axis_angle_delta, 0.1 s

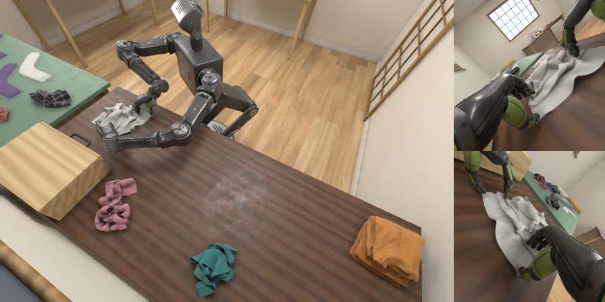R 394 39 20, 12 -7 -99, 87 -46 14, 52, tips 13 10 124, 21 77 125, 4 77 125, -13 78 122, -28 80 109. L 579 131 28, 7 -43 -90, -11 90 -43, 48, tips 15 -15 123, 21 -77 125, 4 -78 126, -13 -79 121, -28 -80 110. Base. Camera 421 985 886, -31 -47 -83, -87 49 5

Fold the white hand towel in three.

right position: -0.1 0.0 -0.7; rotation: 0.28 0.87 0.40 2.5; gripper: 6.0; thumb: 0.1 -0.7 0.0; index: 0.0 0.0 0.0; middle: 0.0 0.0 0.0; ring: 0.0 0.0 0.0; little: 0.0 0.0 0.0
left position: 0.1 -0.2 -0.1; rotation: -0.63 -0.06 0.77 3.2; gripper: 5.7; thumb: 0.0 0.8 0.0; index: 0.0 0.0 0.0; middle: 0.0 0.0 0.0; ring: 0.0 0.0 0.0; little: 0.0 0.0 0.0
base: 0.0 0.0 0.0
